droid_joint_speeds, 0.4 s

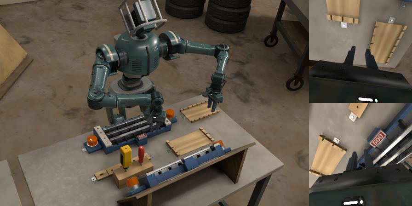R joints 82 35 -86 103 -97 90 -71, 444 -121 107, 1 0 -100, -66 -75 0, 21. L joints 89 55 -91 103 89 -88 -48, 460 262 130, 0 0 -100, -99 10 0, 30. Torso joints 435. Base. Camera 1508 -858 1296, -65 44 -61, 52 85 7

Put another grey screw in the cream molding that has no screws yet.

[-0.01, 0.35, 0.02, -0.31, 0.01, -0.06, -0.88, 0.81, 0.00, 0.00, 0.00, 0.00, 0.00, 0.00, 0.00, 0.72, 0.000, 0.000, 0.000, 0.000]
